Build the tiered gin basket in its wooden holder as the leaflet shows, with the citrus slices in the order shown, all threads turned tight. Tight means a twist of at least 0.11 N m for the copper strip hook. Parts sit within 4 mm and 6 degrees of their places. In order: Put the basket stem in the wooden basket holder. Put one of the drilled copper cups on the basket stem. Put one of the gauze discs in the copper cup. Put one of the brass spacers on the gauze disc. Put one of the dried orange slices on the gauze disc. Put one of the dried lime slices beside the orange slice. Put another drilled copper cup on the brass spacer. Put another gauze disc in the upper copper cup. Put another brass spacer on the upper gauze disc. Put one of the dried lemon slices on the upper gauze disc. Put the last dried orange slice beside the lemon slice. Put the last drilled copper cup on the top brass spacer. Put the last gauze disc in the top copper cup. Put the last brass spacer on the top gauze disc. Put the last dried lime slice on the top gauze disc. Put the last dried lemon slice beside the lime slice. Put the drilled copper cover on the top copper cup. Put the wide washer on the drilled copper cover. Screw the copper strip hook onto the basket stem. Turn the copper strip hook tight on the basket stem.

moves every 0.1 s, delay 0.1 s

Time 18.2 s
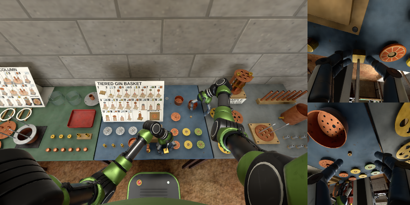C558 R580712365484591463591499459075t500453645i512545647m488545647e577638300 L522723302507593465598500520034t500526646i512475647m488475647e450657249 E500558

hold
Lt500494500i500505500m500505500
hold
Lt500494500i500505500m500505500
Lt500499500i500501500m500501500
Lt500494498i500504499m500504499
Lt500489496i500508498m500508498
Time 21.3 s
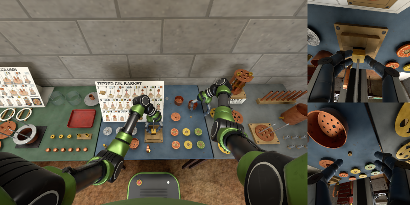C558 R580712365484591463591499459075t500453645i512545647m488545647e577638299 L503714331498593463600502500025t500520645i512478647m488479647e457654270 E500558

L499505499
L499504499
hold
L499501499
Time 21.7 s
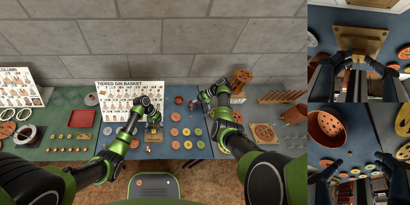C558 R580712365484591463591499459075t500453645i512545647m488545647e577638299 L503716331498593463600502500025t500520645i512478647m488479647e457653271 E500558

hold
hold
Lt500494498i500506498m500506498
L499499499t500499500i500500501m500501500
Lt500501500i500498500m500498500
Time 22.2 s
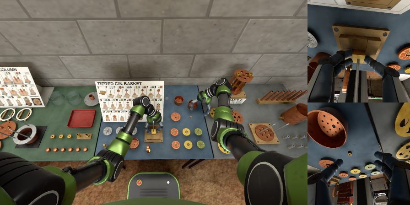C558 R580712365484591463591499459075t500453645i512545647m488545647e577638299 L503716331498593463600502500026t500521645i512479646m488478647e457653271 E500558

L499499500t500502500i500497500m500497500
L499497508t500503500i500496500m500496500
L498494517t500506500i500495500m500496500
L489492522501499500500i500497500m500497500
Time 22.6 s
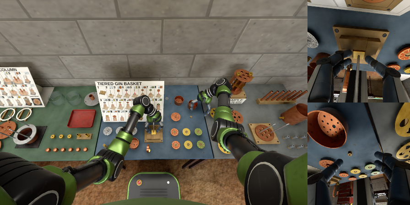C558 R580712365484591463591499459075t500453645i512545647m488545647e577638299 L503716332498593463600502500032t500524645i512475647m488475647e457653271 E500558

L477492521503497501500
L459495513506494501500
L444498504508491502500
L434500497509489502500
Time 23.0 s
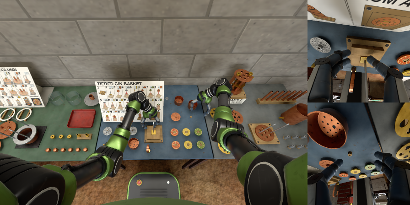C558 R580712364484591463591499459075t500453645i512545647m488545647e577638299 L494714338499594466600502504038t500528645i512473647m488473647e456652274 E500558

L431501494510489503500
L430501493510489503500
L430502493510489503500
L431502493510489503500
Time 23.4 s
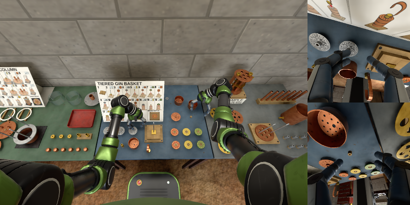C558 R580712365484591463591499459075t500453645i512545647m488545647e577638299 L473715338501597477598503517038t500528645i512473647m488473647e449656263 E500558

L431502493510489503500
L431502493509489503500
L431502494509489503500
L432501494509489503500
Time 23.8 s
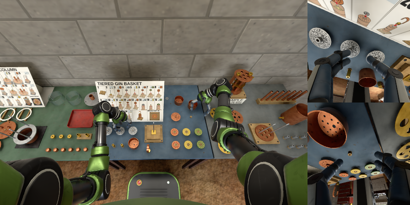C558 R580712365484591463591499459075t500453645i512545647m488545647e577638299 L450715336501599487595503530038t500528645i512473647m488473647e447657253 E500558

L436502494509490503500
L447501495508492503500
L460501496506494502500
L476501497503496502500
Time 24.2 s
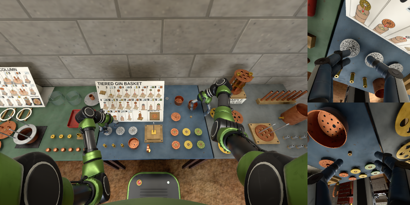C558 R580712365484591463591499459075t500453645i512545647m488545647e577638300 L431716335500600497591502541038t500528645i512473647m488473647e446657249 E500558

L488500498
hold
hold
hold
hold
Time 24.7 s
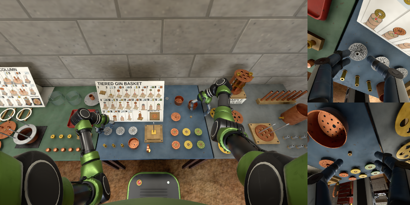C558 R580712365484591463591499459075t500453645i512545647m488545647e577638300 L426716334498600499590502543038t500528645i512473647m488473647e446657248 E500558

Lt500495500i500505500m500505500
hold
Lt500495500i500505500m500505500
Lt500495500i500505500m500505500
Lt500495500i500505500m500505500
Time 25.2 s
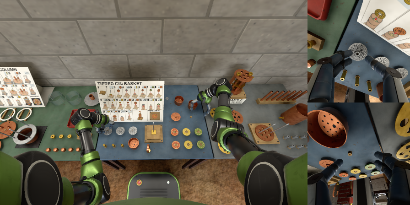C558 R580712365484591463591499459075t500453645i512545647m488545647e577638299 L426716334498600499590502543028t500523645i512478647m488478647e446657248 E500558

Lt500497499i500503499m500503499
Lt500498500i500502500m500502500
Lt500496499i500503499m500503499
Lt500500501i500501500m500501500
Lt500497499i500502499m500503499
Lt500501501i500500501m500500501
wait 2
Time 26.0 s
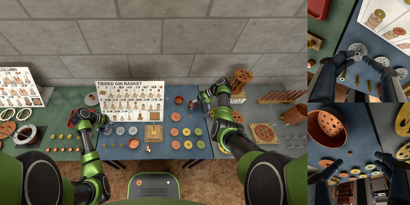C558 R580712365484591463591499459075t500453645i512545647m488545647e577638299 L426716334498600499590502543018t500518646i512483647m488483647e446657248 E500558

Lt500501500
R500498500
R498492502500503500500
R496485506500508500500
R492484512500515500500
R490487517500520500500
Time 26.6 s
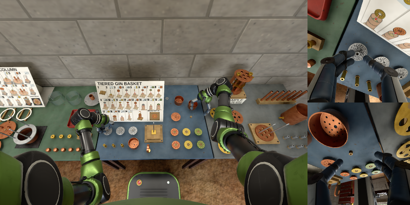C558 R580710366483591463590499456075t500453645i512545647m488545647e577638299 L426716334498600499590502543019t500519646i512483647m488483647e446657248 E500558

R490493520500523500500
R492498522500525500500
R496503523500525500500
R498507523501525500500
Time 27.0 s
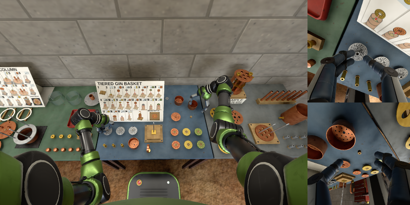C558 R577708372475591468577499436075t500453645i512545647m488545647e577639299 L426716334498600499590502543019t500519646i512483647m488483647e446657248 E500558

R499510523501525500500
R500510522501524499500
R500509518501520499500
R500506514501515499500
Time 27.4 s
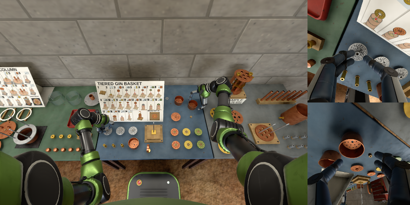C558 R576711380467591476556499417075t500453645i512545647m488545647e577638299 L426716334498600499590502543019t500519646i512483647m488483647e446657248 E500558

R500504508501509500500
hold
hold
hold
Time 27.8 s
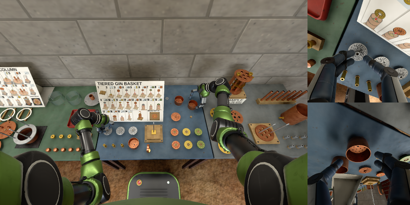C558 R576712384464591481545499411075t500453645i512545647m488545647e577638300 L426716334498600499590502543019t500519646i512483647m488483647e446657248 E500558

hold
R499504498t500503500i500498500m500498500
R499509498500501500500t500508500i500495500m500495500
R499514498t500503500i500498500m500498500
R499515498t500508500i500493500m500493500
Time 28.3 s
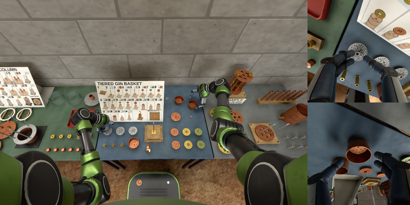C558 R576714384464591481544499410070t500456645i512544647m488544647e577638300 L426716334498600499590502543019t500519646i512483647m488483647e446657248 E500558

R500514498t500498500i500501500m500501500
R500511498i500501500m500501500
R500507499t500496500
hold
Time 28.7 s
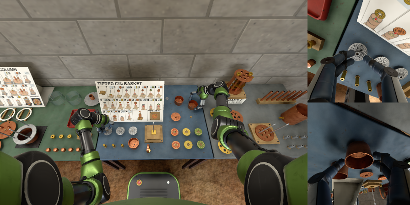C558 R576718384464591481544499410065t500459645i512541647m488541647e577636302 L426716334498600499590502543019t500519646i512483647m488483647e446657248 E500558

hold
hold
hold
Rt500505500i500495500m500495500
hold
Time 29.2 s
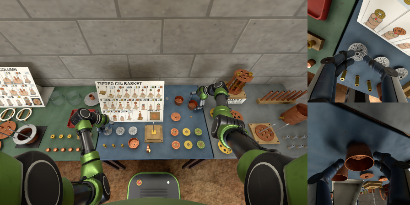C558 R576720384464591481544499410069t500456645i512542647m488542647e578636302 L426716334498600499590502543019t500519646i512483647m488483647e446657248 E500558

Rt500505500i500495500m500495500
Rt500501500i500499500m500499500
Rt500506500i500496500m500496500
Rt500512499i500491499m500491499
Rt500517497i500487498m500487498
hold
R498493497t500516497i500486498m500486498
R496482495500499500500
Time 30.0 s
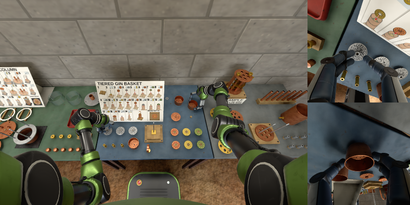C558 R576720384464591481544499410059t500462645i512538647m488538647e578636302 L426716334498600499590502543019t500519646i512483647m488483647e446657248 E500558

R487472488500496500500
R474466476500492500500
R462465465500488500500
R455465459500486500500
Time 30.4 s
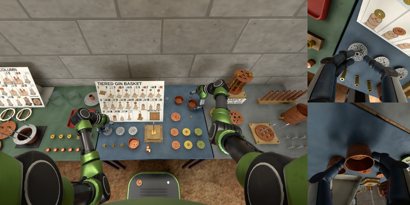C558 R572713381465592480547499412059t500462645i512538647m488538647e574641296 L426716334498600499590502543019t500519646i512483647m488483647e446657248 E500558

R454465457500486500500
R453465456499486501500
R453466456499485501500
R452466456499485501500
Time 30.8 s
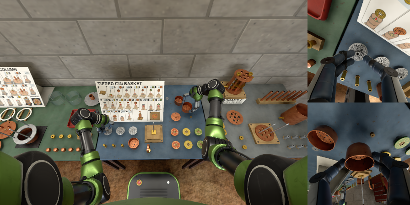C558 R558702368469592476560499420059t500462645i512538647m488538647e567649283 L426716335498600499590502543019t500519646i512483647m488483647e447657249 E500558

R452466456499485501500
R452466456499485501500
R453465457499485501500
R453465457499485501500
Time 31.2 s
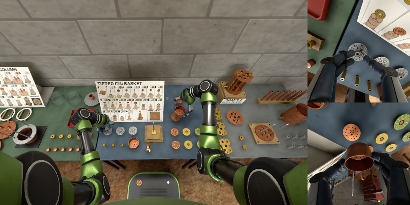C558 R543691354473592471572499431059t500462645i512538647m488538647e561653273 L426716335498600499590502543019t500519646i512483647m488483647e446657249 E500558

R453466457500485500500
R452466456500485500500
R453467457499485501500
R454467458499486501500
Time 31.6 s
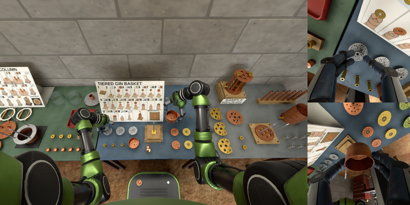C558 R528680340479592467583499444059t500462645i512538647m488538647e557655266 L426716335498600499590502543019t500519646i512483647m488483647e446657249 E500558

R460471463499488501500
R467476470499490501500
R477484479499493501500
R488491488
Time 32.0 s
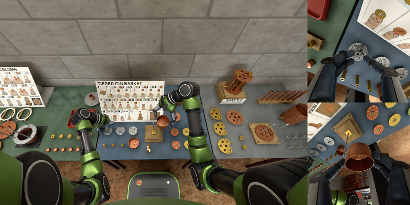C558 R514671328483592464590499456059t500462645i512538647m488538647e555656263 L426716335498600499590502543019t500519646i512483647m488483647e447657249 E500558

hold
R499498498
hold
hold
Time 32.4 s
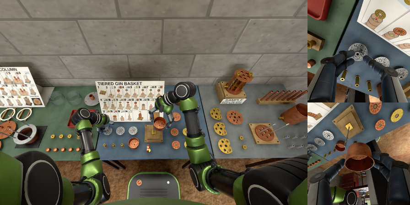C558 R511669325484591463591499459059t500462645i512538647m488538647e554656263 L426716335498600499590502543019t500519646i512483647m488483647e447657249 E500558

hold
hold
R501500499
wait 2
R495500504 L500504499501500500500t500498500i500501500m500501500
R489501509 L500508499
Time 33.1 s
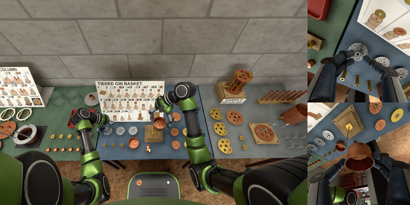C558 R511669325484591463591499459059t500462645i512538647m488538647e554656263 L426716335498600499590502543019t500519646i512483647m488483647e447657249 E500558

R483502514 L500512499
R481502515501500499500 L500512499501499500500
R483502513 L500511500
R488501509 L501509499
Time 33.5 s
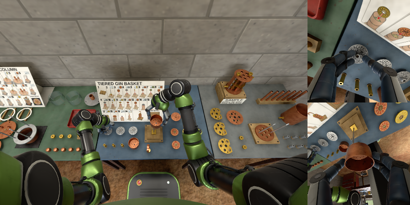C558 R506670329485591463591499459059t500462645i512538647m488538647e553655267 L426720335498600500590502543016t500517646i512484647m488484647e447657249 E500558

R494503505
R498505501
R500508500
R500510499
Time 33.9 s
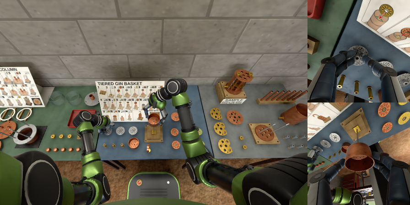C558 R503671331485592463591498459059t500462645i512538647m488538647e551654269 L426722335498600500590502544016t500517645i512484647m488484647e447657248 E500558

R500515499 Lt500501500m500501499
R501518499
R501515499
hold
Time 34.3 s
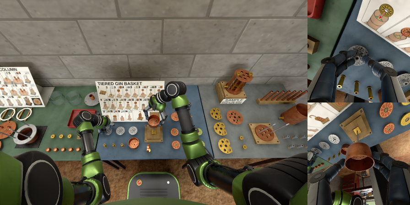C558 R503676331485592463591498459059t500462645i512538647m488538647e552655267 L426722335498600500590502544016t500517645i512484647m488485646e447657248 E500558

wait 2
Lm500499501
Lt500502501
R500504499 Li500501499
R500514499
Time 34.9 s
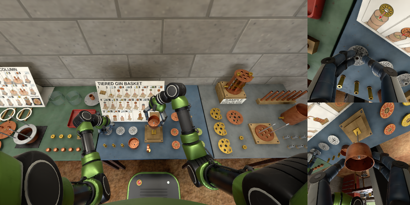C558 R503678331485592463591499459059t500462645i512538647m488538647e552655267 L426722335498600500590502544016t500517645i512484647m488484647e447657248 E500558

R500524499
R501532499
R501536499 Li500499501
R501538499
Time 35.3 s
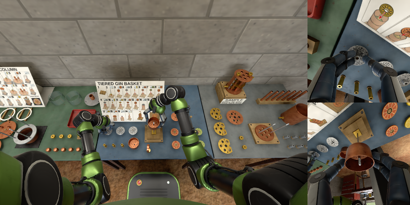C558 R503683331485592463591499459059t500462645i512538647m488538647e553655265 L426722335498600500590502544016t500517646i512485646m488484647e447657249 E500558

R501539499
R501539499
R501539498
R501538498
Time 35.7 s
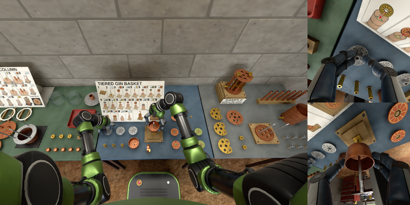C558 R503697331485592463591499459059t500462645i512538647m488538647e553656263 L426722335498600500590502544016t500517646i512484647m488484647e447657249 E500558

R500534498
R500526499
R500517499
Li500500499m500500499
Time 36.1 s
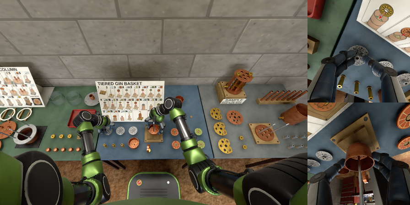C558 R503709331485592463591498459059t500462645i512538647m488538647e553656262 L426721335498600500590502544016t500517646i512484647m488484647e447657249 E500558

hold
hold
Lt500501500m500499500
hold
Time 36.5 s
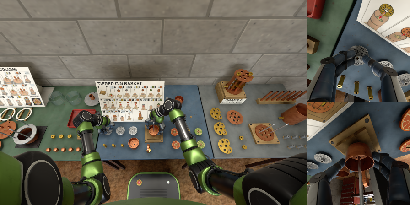C558 R503711331485592463591499459059t500462645i512538647m488538647e553656262 L426722335498600500590502544016t500517646i512484646m488484646e447657249 E500558

R501500500t500512498i500490499m500489499 Lt500496500i500502501m500502501
Rt500504500i500496500m500496500 Lt500495500i500503501m500503501
Rt500499500i500501500m500501500 Li500504501m500504501
R500499499t500498500i500502500m500502500 Lt500495500i500505500m500505500
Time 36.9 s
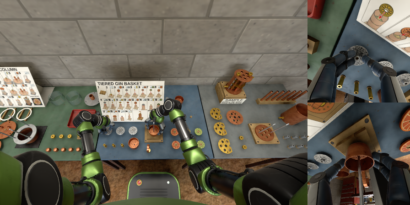C558 R503711331485592463591499459060t500461645i512539647m488539647e553656262 L426722335498600500590501544013t500515646i512485647m488485647e447657249 E500558

Rt500497500i500503500m500503500 Lt500495500i500506500m500506500
Rt500496500i500504500m500504500 L500501499t500495500i500506500m500501500
Rt500495500i500505500m500505500 Lt500499499i500501499m500502499
Ri500503500m500503500 Lt500497498i500503498m500504498
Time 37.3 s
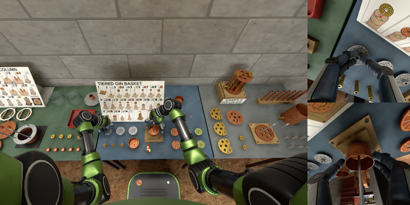C558 R503711331485592463591499459066t500458645i512542647m488542647e553656262 L426721335498600500590502544004t500510646i512490647m488488647e447657249 E500558

Lt500495498i500504498m500506498
Lt500495498
R500498499 L500499499
R500488499 L501489499
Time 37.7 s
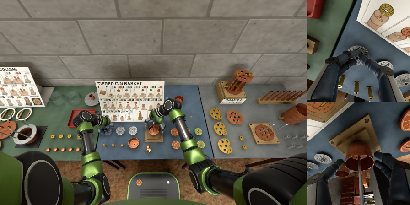C558 R503711331485592463591499459072t500454645i512544647m488544647e553656262 L426722335498600500590502544003t500510645i512491646m488489647e447657249 E500558

R501476501 L504477498
R505464508502502499500 L517467497
R511459514505504497500 L533462494
R525468507508508495500 L547462492
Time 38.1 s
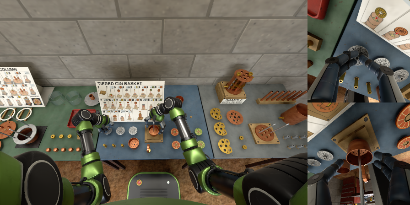C558 R504705332485592464591499458073t500454645i512544647m488544647e554656262 L428716334498600500590502544003t500510645i512491646m488489647e447657247 E500558

R538484494511511493500 L555463491
R546502477512512492500 L559464490
R549515465512511491500 L561465489
R549522458511511492500 L561465489
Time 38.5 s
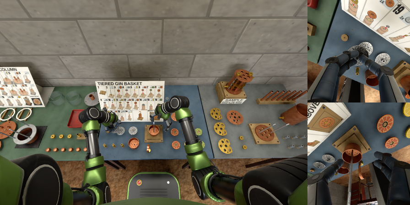C558 R514698332488596475586498449073t500454645i512544647m488544647e556657254 L444704332498600500590502544003t500510645i512491646m488489647e449657241 E500558

R549525456511511492500 L560465490
R546528457511511492500 L560465491
R542531460511510492500 L560466491499500499500
R532532469509509493500 L560466491
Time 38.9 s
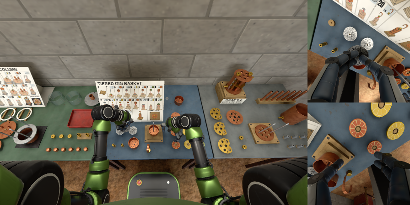C558 R529706320494599489579498438073t500454645i512544647m488544647e561656230 L463693330497600500590502544003t500510645i512491646m488489647e448657238 E500558

R522530479508507494500 L560465490
R512521489505505496500 L559466490
R505512495 L555468491
L546473493
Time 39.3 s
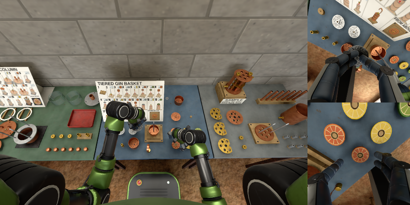C558 R538716312500600498573499431073t500454645i512544647m488544647e562652216 L483682327497600499590503544003t500510645i512491646m488489647e447657243 E500558

L535479494
L521487496
hold
hold
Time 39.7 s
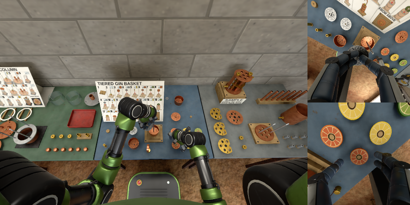C558 R538717312501600499572499431073t500454645i512544647m488544647e562652215 L496675325498600499590502544003t500510645i512491646m488489647e449657248 E500558

hold
hold
Rt500505500i500496500m500496500 L505500504
Ri500495500m500495500 L510501509
